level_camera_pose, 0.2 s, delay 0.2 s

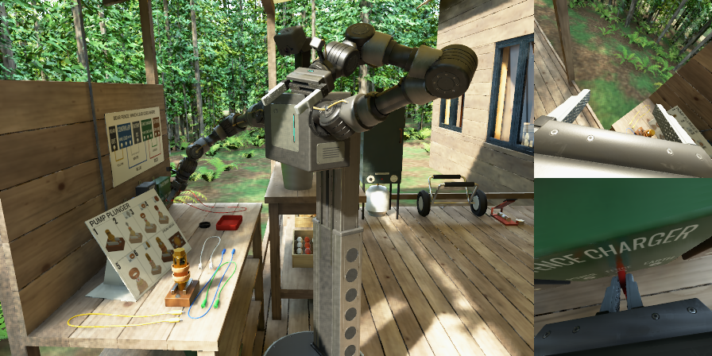R -527 542 1935, -54 84 4, 8 0 100, 12. L 36 33 906, -73 50 -48, -61 -15 78, 110. Base. Camera 1471, -1 23 97, 100 3 0
R368635734446584504508500600012 L509508476427550452439485578110 B500500500

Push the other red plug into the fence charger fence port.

R365636734446584504508501600000 L508508477427550452439485578110
